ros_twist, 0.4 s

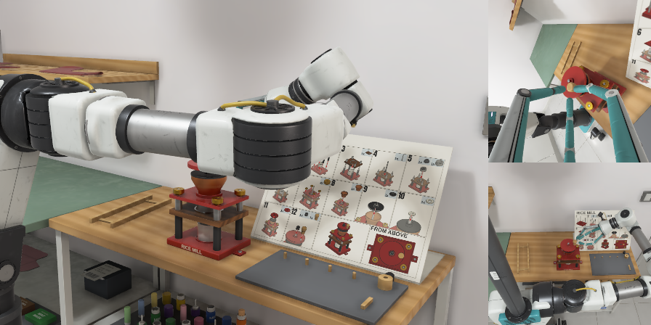R 415 -298 254, 6 81 -59, -8 -58 -81, 21, tips 0 -16 199, 14 8 200, -15 9 199. Base. Camera -532 -906 471, 83 50 -22, 52 -85 2

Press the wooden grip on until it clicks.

twist: {linear: {x: 0.004, y: 0.027, z: 0.014}, angular: {x: -1.18, y: 0.10, z: -0.01}}
gripper: {position: 0.006}
thumb: {thumb_x: 0.000, thumb_y: 0.017, thumb_z: 0.000}
index: {index_x: -0.014, index_y: -0.007, index_z: 0.000}
middle: {middle_x: 0.006, middle_y: -0.005, middle_z: 0.000}
cmd_vel: {linear: {x: 0.000, y: 0.000}, angular: {z: 0.000}}
